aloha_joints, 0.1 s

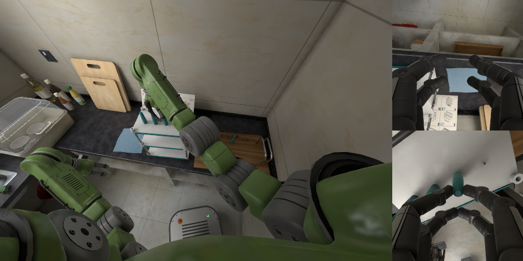R joints -31 40 53 20 119 149 -79, 570 97 396, 0 -1 -100, -66 -75 1, 10, tips 18 -12 146, 18 14 146, -18 6 143, -18 -6 143. L joints 44 -27 71 70 141 136 -16, 398 434 247, 22 -5 -97, 26 97 0, 32, tips 18 24 146, 18 -24 147, -18 -24 146, -18 24 146. Torso joints 837. Base. Camera 105 -9 896, 57 -9 -81, -16 -99 0
[0.763, -0.472, 1.247, 1.220, 2.454, 2.371, -0.277, 0.25, 0.018, 0.024, 0.146, 0.018, -0.024, 0.147, -0.018, -0.024, 0.146, -0.018, 0.024, 0.146, -0.543, 0.702, 0.928, 0.344, 2.072, 2.601, -1.372, 0.08, 0.018, -0.012, 0.146, 0.018, 0.014, 0.146, -0.018, 0.006, 0.143, -0.018, -0.006, 0.143, 0.837, 0.000, 0.000, 0.000]

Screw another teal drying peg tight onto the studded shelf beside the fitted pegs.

[0.763, -0.482, 1.274, 1.205, 2.450, 2.377, -0.281, 0.25, 0.018, 0.024, 0.146, 0.018, -0.024, 0.147, -0.018, -0.024, 0.146, -0.018, 0.023, 0.146, -0.541, 0.773, 0.825, 0.380, 2.059, 2.620, -0.848, 0.00, 0.019, 0.001, 0.141, 0.018, -0.006, 0.138, -0.018, -0.004, 0.138, -0.018, 0.005, 0.138, 0.833, 0.000, 0.000, 0.000]
